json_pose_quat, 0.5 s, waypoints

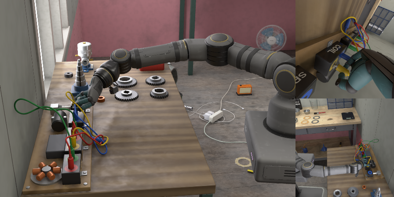R 707 34 70, 88 22 -41, -27 96 -5, 4, tips 15 26 91, 15 47 92, 5 38 52. Camera 371 1163 645, 9 -90 -43, -100 -9 0
{"arm": {"position": [0.707, 0.034, 0.070], "rotation": [0.539, -0.130, 0.831, 0.051], "gripper": 0.004, "thumb": [0.015, 0.026, 0.091], "index": [0.015, 0.047, 0.092], "middle": [0.005, 0.038, 0.052]}}

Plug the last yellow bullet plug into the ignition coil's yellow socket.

{"arm": {"position": [0.704, 0.029, 0.067], "rotation": [0.571, -0.110, 0.810, 0.080], "gripper": 0.000, "thumb": [0.017, 0.036, 0.086], "index": [0.018, 0.038, 0.086]}}
